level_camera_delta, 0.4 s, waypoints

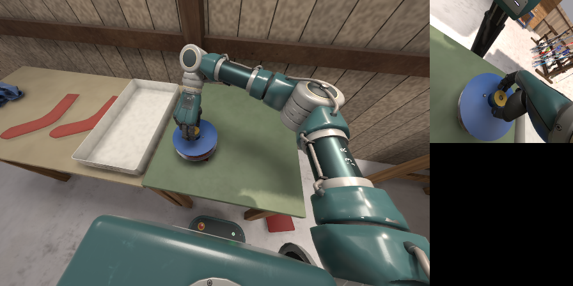R -75 423 311, -2 100 0, -30 -1 -96, 45, tips 15 16 124, 24 76 125, 6 77 125, -10 40 66, -22 39 59. Base. Camera 1383, 0 85 52, 100 0 0

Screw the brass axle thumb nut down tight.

R499500501502407498499t500500500i500500500m500500500r500500500l500500500 B500500500
